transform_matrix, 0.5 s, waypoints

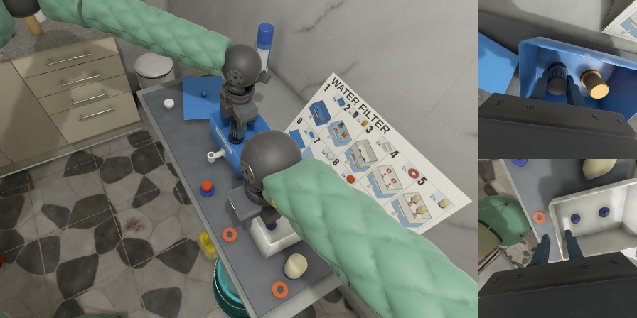R 621 -97 111, 0 0 -100, 96 -29 0, 30. L 791 134 54, 0 0 -100, -26 -97 0, 32. Camera 410 -225 664, 42 38 -82, 72 -69 5
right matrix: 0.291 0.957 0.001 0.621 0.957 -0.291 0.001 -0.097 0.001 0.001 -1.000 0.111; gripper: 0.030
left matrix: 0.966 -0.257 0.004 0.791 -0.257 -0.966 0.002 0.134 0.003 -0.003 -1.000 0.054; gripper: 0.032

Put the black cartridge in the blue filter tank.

right matrix: 0.291 0.957 0.000 0.621 0.957 -0.291 0.000 -0.097 0.000 0.000 -1.000 0.071
left matrix: 0.966 -0.257 0.004 0.791 -0.257 -0.966 0.002 0.133 0.004 -0.003 -1.000 0.043; gripper: 0.000
